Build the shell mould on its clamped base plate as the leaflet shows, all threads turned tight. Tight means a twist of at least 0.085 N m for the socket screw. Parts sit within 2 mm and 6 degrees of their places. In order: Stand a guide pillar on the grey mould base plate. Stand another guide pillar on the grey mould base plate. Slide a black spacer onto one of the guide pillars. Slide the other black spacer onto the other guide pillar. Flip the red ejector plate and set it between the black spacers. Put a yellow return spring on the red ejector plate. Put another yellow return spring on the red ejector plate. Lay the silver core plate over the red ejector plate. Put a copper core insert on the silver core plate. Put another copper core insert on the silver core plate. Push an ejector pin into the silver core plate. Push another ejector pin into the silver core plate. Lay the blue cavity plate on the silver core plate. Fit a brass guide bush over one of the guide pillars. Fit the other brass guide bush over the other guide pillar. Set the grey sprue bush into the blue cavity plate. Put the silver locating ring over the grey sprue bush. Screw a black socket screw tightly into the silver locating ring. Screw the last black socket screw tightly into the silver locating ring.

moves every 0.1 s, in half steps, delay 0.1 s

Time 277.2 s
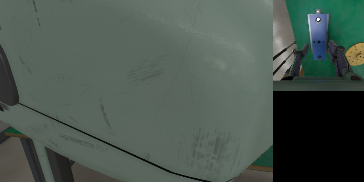C522 R416599472500600500528500596061e506542459

B488516493
B486520491
B484523489
B481526488
B479529487
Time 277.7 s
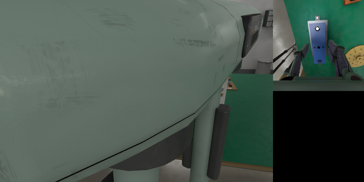C522 R409599474500600500531501595061e498542458

B477533485
B475536483
B473538482
B471540481
B470542481
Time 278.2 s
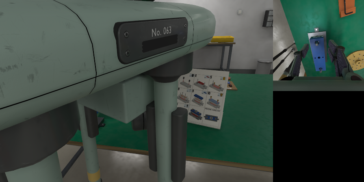C522 R395599479500600500536501593061e483542458

B471542481
B470543480
B469544480
B468545479
B468545479
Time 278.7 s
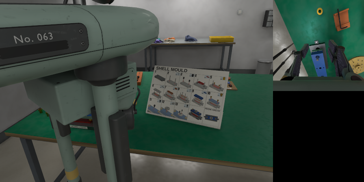C522 R378599487500600500543501590061e464542459

B469544479
B469544479
B470542481
B471541482
B473539482
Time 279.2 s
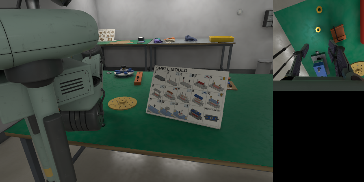C522 R361599496500600500550501587061e445542462

B475536483
B476533484
B478530486
B480528487
B483525489
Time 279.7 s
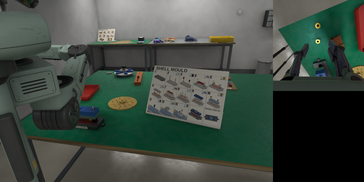C522 R348599504500600500555500583061e430542465

B485521490
B487517492
B490513494
B493509496
B496506497
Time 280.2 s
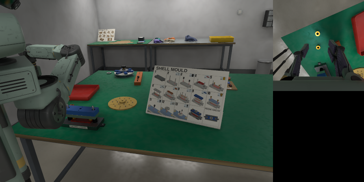C522 R341599510500600500558500581061e421542468

hold
hold
hold
hold
hold
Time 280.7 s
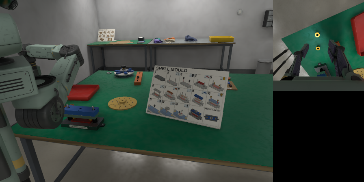C522 R340599510500600500559500581061e420542468

R497518501
R496540500500502500500
R491564500500504500500
R488574501500504500500
R489570499
